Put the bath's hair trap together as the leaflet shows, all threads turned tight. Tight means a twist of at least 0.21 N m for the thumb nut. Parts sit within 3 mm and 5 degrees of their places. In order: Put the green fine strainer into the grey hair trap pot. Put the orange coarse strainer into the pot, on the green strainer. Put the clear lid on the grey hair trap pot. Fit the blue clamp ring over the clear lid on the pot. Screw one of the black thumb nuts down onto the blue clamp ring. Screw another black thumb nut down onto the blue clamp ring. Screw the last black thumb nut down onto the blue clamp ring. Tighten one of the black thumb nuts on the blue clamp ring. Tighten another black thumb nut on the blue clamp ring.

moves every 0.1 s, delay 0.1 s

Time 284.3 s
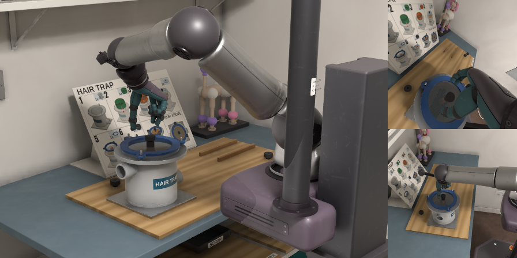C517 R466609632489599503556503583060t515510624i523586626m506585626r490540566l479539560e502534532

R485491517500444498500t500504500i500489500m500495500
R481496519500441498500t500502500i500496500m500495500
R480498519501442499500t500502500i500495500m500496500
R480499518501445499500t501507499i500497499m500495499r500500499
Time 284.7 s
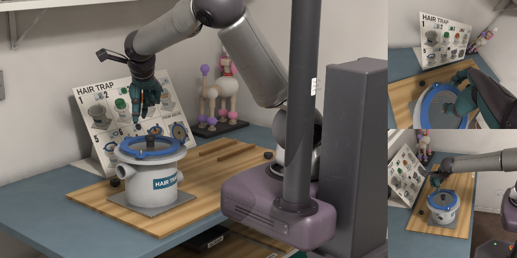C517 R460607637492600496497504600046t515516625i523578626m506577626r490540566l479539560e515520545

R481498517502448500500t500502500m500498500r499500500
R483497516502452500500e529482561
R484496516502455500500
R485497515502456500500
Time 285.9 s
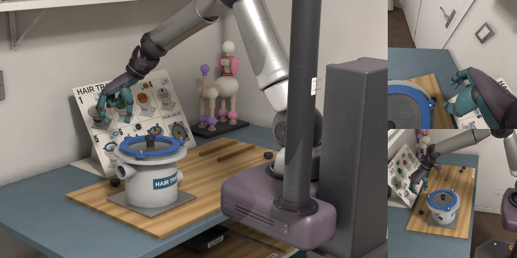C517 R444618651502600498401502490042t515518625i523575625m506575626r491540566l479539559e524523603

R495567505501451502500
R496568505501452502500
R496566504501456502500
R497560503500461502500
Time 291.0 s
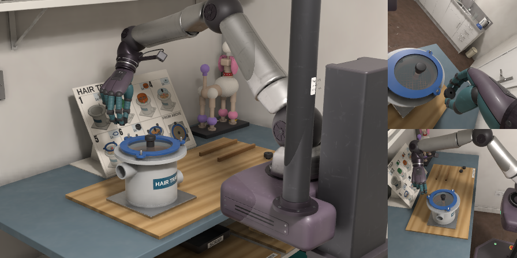C517 R451612646500600501462500408022t515528624i524565626m506564625r490542556l478542551e520534615

R509501494499498500500
hold
hold
R502500499
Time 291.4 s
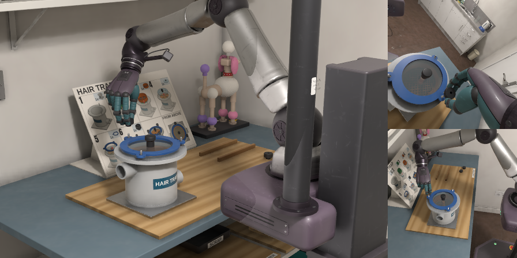C517 R454612644500600500464500407022t515528624i524565626m506564625r490542556l478542551e521532614

hold
R501501499
R500504500
R499509500
R499512500
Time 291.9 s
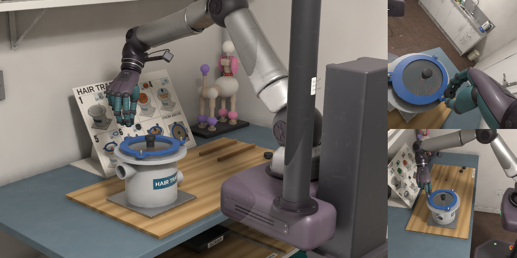C517 R454613644500600500464500407022t515528624i524565626m506564625r490542556l478542551e521533615

R500512500
R501509500
R501507500501499500500
R501505500501492500500
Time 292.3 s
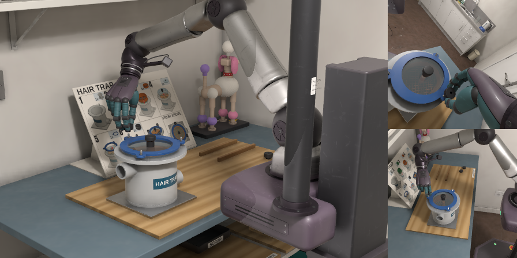C517 R453617644500600500464500407022t515528624i524565626m506564625r490542556l478542551e520534616

R501504499500485500500
R501502499500479500500
R502501500500476500500
R502501500500475500500t502512497m500496499r500501500
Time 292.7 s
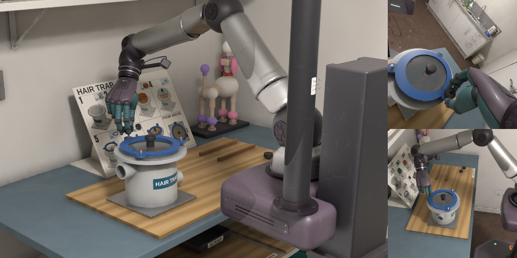C517 R453618644500600500479500402022t515528624i524565626m506564625r490542556l478542551e517538617

R503501501500474500500
R502502500500474500500
R502500499500474500500
R501500499500475500500
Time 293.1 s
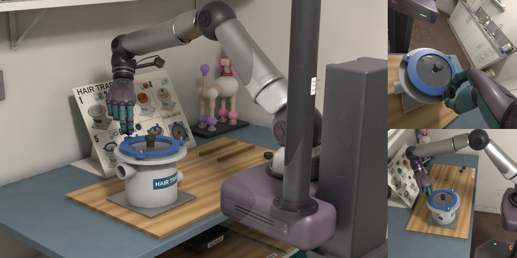C517 R454618644500600500507500400022t515528624i524565626m506564625r490543556l478542550e513542618

R501499499500476500500
R500500499500483500500
hold
hold
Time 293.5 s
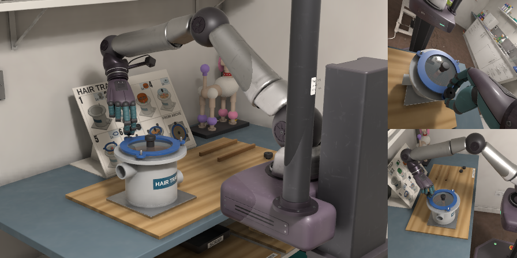C517 R453619644500600500531500405022t516528624i524565626m506564625r490543556l478542550e509545618

hold
hold
R502501500
R502502500
R502504500t501511497m500497499
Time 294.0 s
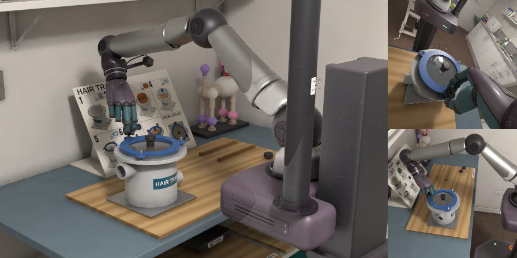C517 R453619644500600500532500405022t516528624i524565626m506564625r490543556l478542550e509546618

R501504500500503500500
R501502500500522500500
R501501500500543500500e521480499
R502500500500561501500
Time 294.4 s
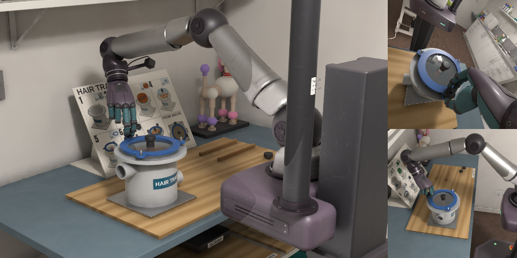C517 R453620644500600501515500401022t516528624i524565626m506564625r490543556l478542550e512544619

R502500500500569501500t502513497i498492498m500496499
R502500500500572501500t502514497
R502500500499573501500i498492498
R502500500499573501500e529458463
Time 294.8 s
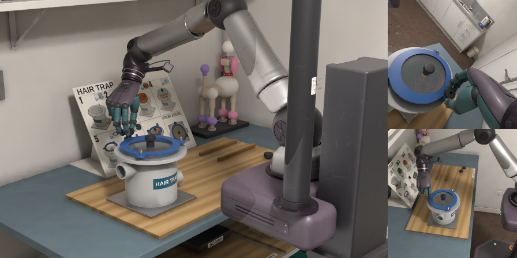C517 R453620644500600501443501418022t515527625i523564626m506563625r490543556l478542550e523530614

R502500500500573501500t502513497i499493498m500498499
R502500499500573500500t502511497i499494498
R502500499500573500500t502510498m500499500
R502500498500569501500i499495499
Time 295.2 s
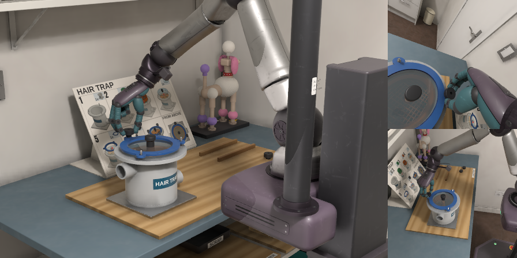C517 R454620645501600500401501484022t515527624i523564625m506564625r490543556l478542550e530519599

R503501498501564500500t503512497i499494498m500498499
R502501498501558500500t503513497i499493498m500497499
R502501498501551500500t503511497
R501500498501546501500t503513497i499491498m500495499
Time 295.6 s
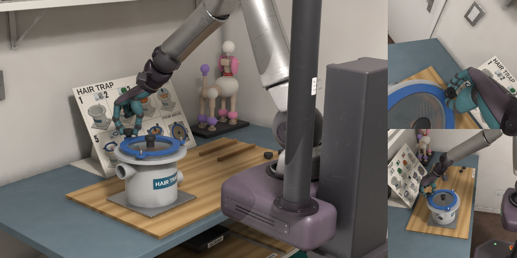C517 R454620644501600499413501549022t515528624i524565625m506565625r490543556l478542550e527514583

R501501498501544500500t503514496i499490497m500494498e460509440
R501501498501545500500
R500501498501546499500t503514496e446529429
R500500498501549499500
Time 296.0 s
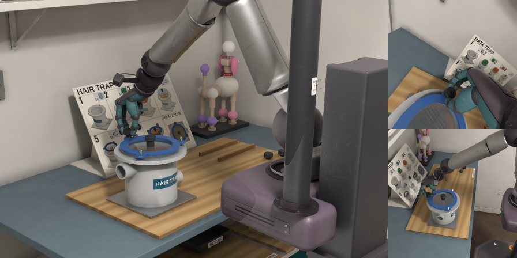C517 R454620644499600499447501585021t515528624i524565625m506564625r490543556l478542550e514518564

R500500498501556499500
R500499498501563499500
R500499498501569499500
R499499498501572499500
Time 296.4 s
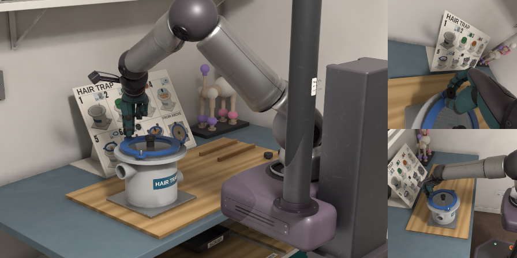C517 R454620644499600499509501600021t515528624i524564625m506564625r490543556l478542550e494537544

R499500498501573499500
R499500498501573498500
R499500498500573498500
R499500499500573499500t505515496i498491498e472543561
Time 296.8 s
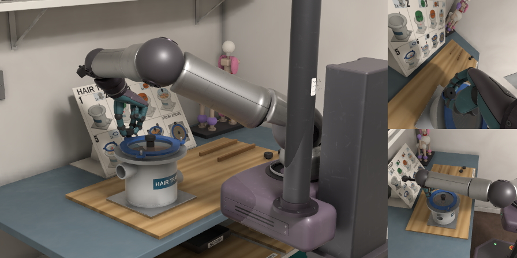C517 R454620644499600500577501563021t514528624i524564625m506564625r490543556l478542550e480557548

R499500499499573499500
R500500499499567499500
R501500499498548499500
R501500499
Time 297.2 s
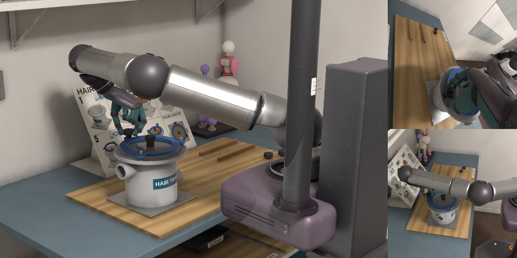C517 R454620644499600501600501495021t515528624i524565626m506564625r490543556l478542550e475566568

hold
hold
hold
Rt502513496
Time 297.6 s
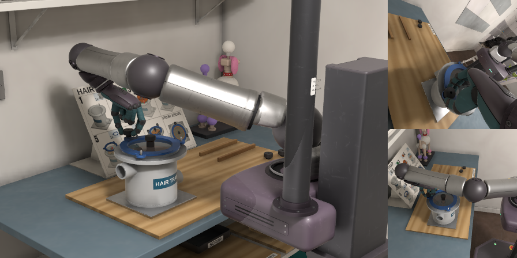C517 R454620644500600500599500486021t516528624i524565626m506564625r490543556l478542550e475566572

R502499500500495500500t501506499i499495499m500498500
R503499500500488500500t500499500i500501500m500501500
R503499501500469500500t500498500i500502500m500503500
R502499501500451500500t500496500i500504500m500505500
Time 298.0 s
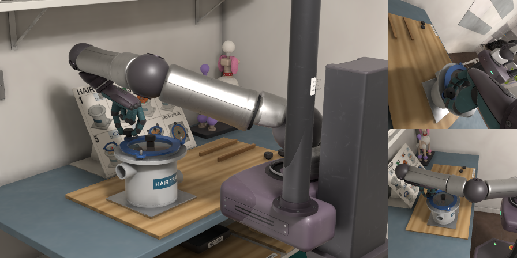C517 R454620644500600500600500498025t516526624i524567626m506565625r490543556l478542550e475565568

R502498500500437500500t499494500i500507500m500507500r500498502l500499502
R502498499501430500500t499496500i500505500m500507500r500497504l500499503
R502498499501428499500i500502500m500503500r500498507l501498506
R502499500501427499500l500499504
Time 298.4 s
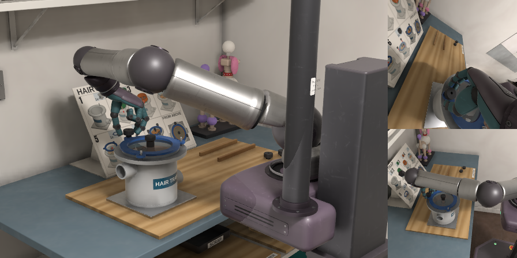C517 R454620644499600499577501564036t516522624i524573626m506573625r490540560l478540554e480556549

R501499500501427499500r500500504l500500502
R501499500501427500500l500500502
R501500499501427500500r500500502
R501500499501429500500r500500502
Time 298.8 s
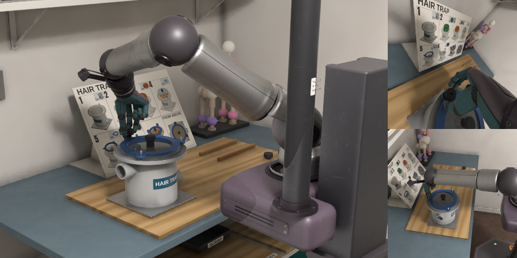C517 R454620645500600498509502600036t515521624i524572626m506572625r490540564l478540557e494536545

R501499499502438501500l501500501
R500498499502449502500l501500501
R500496498501457502500
R500496498501462501500l500500501e549475559
